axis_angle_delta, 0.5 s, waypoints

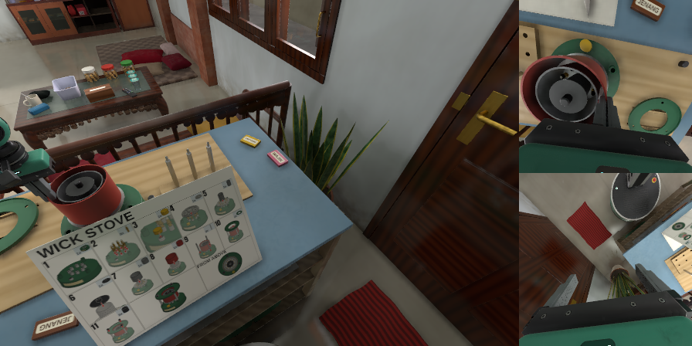R 390 -425 543, 0 0 -100, 0 100 0, 110. L 499 536 201, 1 0 -100, -50 86 0, 1. Base. Head 0 47. Camera 134 1 678, 68 0 -73, 0 -100 0

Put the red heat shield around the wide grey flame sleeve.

right position: 0.0 0.0 0.0; rotation: 0.25 -0.97 -0.01 0.1
left position: -0.1 0.2 -0.5; rotation: -0.77 -0.64 0.00 0.3; gripper: 0.0
base: 0.0 0.0 0.0
head: -0.1 -0.1
